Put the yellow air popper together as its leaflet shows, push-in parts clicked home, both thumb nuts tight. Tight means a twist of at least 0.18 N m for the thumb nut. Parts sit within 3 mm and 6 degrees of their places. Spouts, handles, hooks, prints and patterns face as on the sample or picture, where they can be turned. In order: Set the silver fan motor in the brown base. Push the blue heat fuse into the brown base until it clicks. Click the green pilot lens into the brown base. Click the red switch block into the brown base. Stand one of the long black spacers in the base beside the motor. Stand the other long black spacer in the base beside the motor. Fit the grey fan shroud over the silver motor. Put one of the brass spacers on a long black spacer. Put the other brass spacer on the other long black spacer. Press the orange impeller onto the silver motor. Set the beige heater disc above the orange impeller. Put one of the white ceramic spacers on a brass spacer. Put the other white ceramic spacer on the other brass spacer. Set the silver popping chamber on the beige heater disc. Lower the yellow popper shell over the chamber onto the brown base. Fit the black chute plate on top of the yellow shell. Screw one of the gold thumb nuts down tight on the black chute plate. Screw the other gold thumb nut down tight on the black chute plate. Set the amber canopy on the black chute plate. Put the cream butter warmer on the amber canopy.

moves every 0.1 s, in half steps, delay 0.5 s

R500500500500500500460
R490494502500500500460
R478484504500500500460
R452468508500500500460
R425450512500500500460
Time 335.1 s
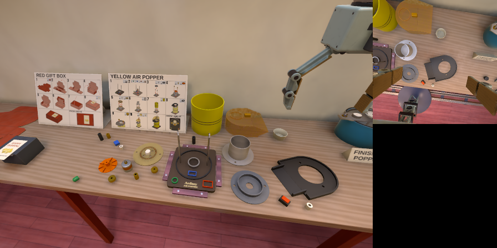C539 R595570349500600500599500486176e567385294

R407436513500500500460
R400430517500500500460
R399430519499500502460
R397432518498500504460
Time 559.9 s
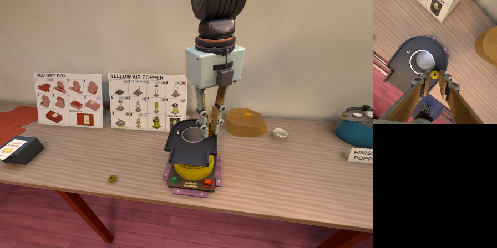C539 R517588353501600500596500526024e548421275

R499498502500582500500
R501498503500582500500
R501498503500582500500
R501498503500580500500
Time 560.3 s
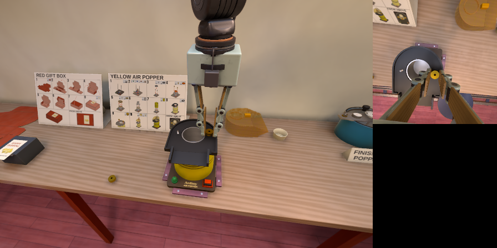C539 R517588353500600500591500459024e549421275

R501498503500580500500
R501498503501582498500
R502498501501582498500
R502498501500578500500
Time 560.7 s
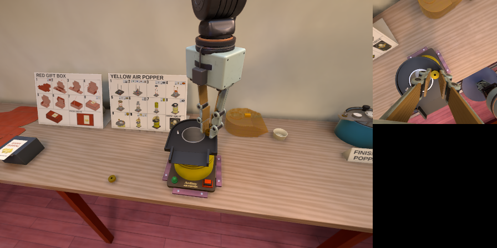C539 R517588353500600499551500414024e549421275

R502498501500560500500
R502498501500540500500
R502498501500530500500
R502498501500526500500
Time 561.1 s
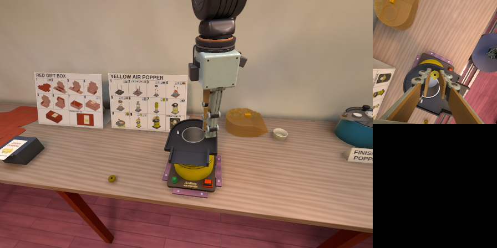C539 R517588353500600500501500400024e548421275

R500498500500526500500
R500498500500526500500
R500498500500528500500
R502498501500534500500
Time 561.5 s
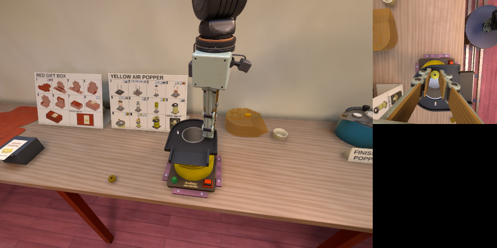C539 R517588353500600500463500407024e549421275

R502498501500554500500
R500498500500572500500
R500498500500558500500
R500498500500526500500
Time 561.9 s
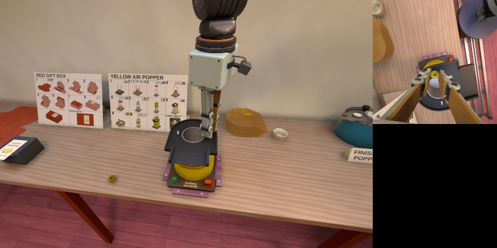C539 R517588353500600500447500415024e549421275

R500498500500506500500
hold
R500498500500500500510
R500498500500500500509
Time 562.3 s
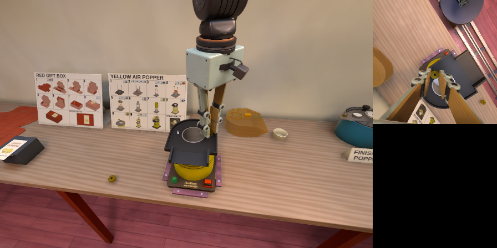C539 R517588353500600500417500445024e549421275

hold
hold
hold
R500500500500478500500
